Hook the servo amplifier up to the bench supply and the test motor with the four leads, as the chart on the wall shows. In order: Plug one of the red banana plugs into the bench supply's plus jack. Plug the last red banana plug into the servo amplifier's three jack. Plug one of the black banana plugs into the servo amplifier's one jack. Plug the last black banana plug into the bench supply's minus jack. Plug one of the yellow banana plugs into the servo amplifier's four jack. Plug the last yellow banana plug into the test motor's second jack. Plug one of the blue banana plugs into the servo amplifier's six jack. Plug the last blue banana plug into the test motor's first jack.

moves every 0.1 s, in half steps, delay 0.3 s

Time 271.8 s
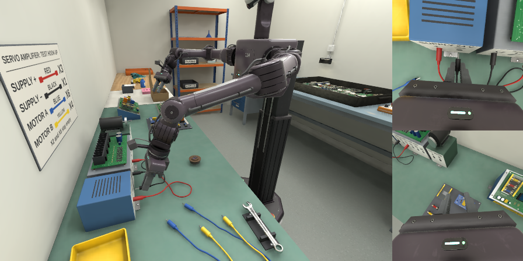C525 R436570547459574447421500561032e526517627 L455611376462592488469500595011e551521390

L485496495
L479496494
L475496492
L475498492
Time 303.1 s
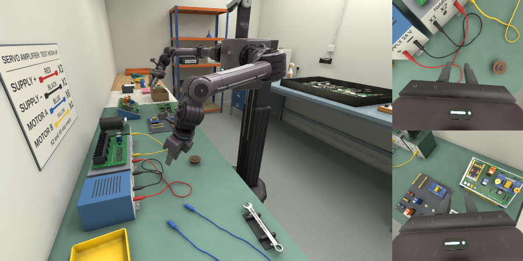C525 R420569587459574447421500562032e510516667 L480597391467592521554500584031e562515419

L507498495498502500500
hold
hold
hold
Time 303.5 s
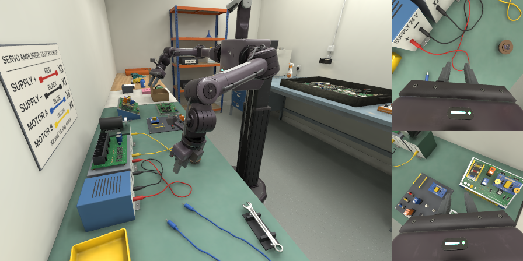C525 R420569587459574447421500562032e510517667 L486596382469592525561500579031e558514420

B500505500
B500517500
B500530500
L506506491 B500535500
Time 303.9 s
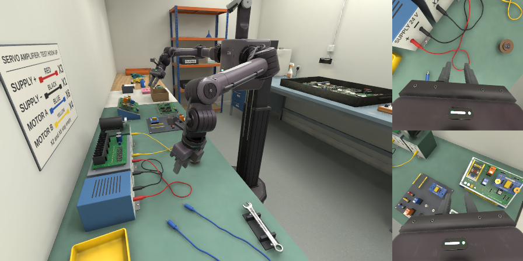C525 R420570587459574447421500562032e510517667 L486596382469592524562500579031e558514419

B500531500
B500519501
hold
hold
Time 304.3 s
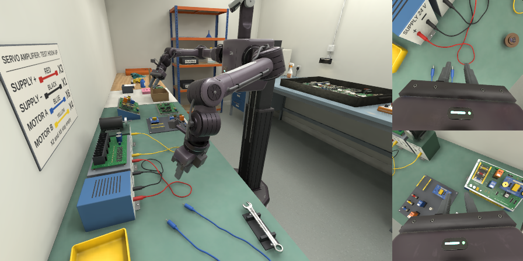C525 R424569574459574448421499561032e514517654 L490597369469592524562500579031e562514406

hold
hold
hold
hold
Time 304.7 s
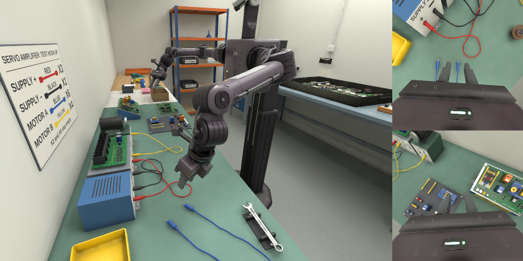C525 R424570573459574447421500562032e515517653 L490596367469592524562500579031e563514405

hold
hold
hold
hold
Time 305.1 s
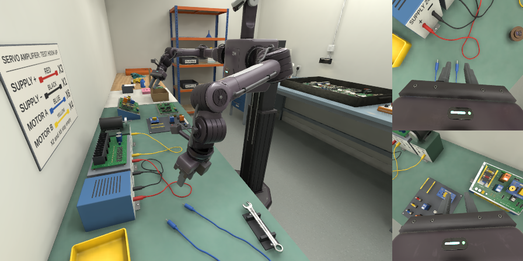C525 R424569571459574447421499561032e514517652 L491597366469592524561500579031e563514405

L504514501
L509534497500498500500
L513552498
L513564496500498500500
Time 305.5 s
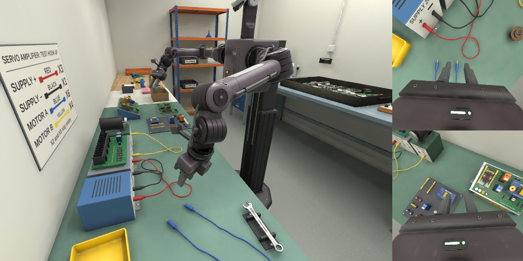C525 R424570572459574447421500561032e515517652 L491596367469592524561500579031e562515405

L513570496500496500500
L511568498
L508556499
L506544501
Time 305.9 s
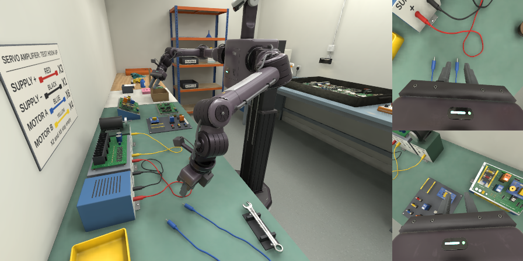C525 R424569572459574447421500561032e515517652 L493609366469592524560500580031e561521405

L504528503
L501514504
hold
hold
